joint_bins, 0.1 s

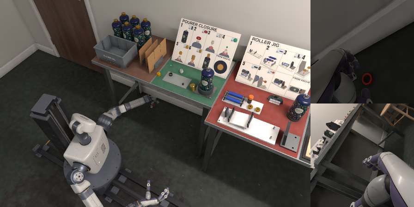R joints 45 27 -3 103 -101 57 -106, 614 -157 593, 8 99 13, 100 -7 -5, 96, tips 15 -12 123, 21 106 124, 4 106 125, -13 107 122, -28 104 102. L joints -22 45 44 74 19 -65 51, 244 802 81, 0 0 -100, -5 -100 0, 30, tips 16 -16 107, 16 -78 108, 6 -43 74, -10 -40 66, -21 -39 60. Torso joints 10. Base. Camera 841 -631 2012, -24 58 -78, 95 30 -6

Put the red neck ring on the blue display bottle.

128 128 128 128 128 128 128 255 128 128 128 128 128 128 128 128 128 128 128 128 128 128 128 132 129 125 114 129 139 124 79 128 128 128 128 128 128 128 128 128 128 128 128 128 128 128 128 128 128 128
